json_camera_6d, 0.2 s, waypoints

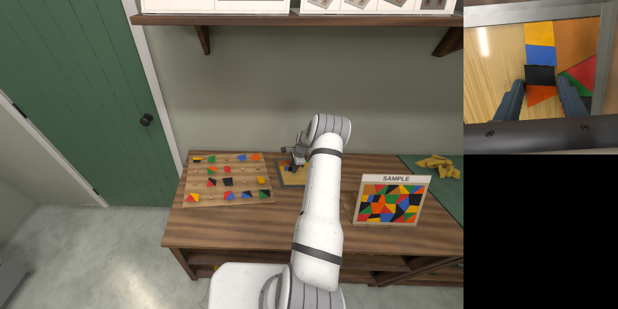R 355 76 1025, 0 67 74, -2 -74 67, 42. Base. Camera 1568, 0 -72 -70
{"arm": {"position": [0.355, 0.076, 1.025], "rotation": [-1.000, 0.010, -0.014, -0.017, -0.744, 0.668], "gripper": 0.042}, "base": [0.000, 0.000, 0.000]}

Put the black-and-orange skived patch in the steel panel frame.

{"arm": {"position": [0.351, 0.073, 1.030], "rotation": [-0.999, -0.024, 0.022, 0.032, -0.743, 0.668], "gripper": 0.042}, "base": [0.000, 0.000, 0.000]}
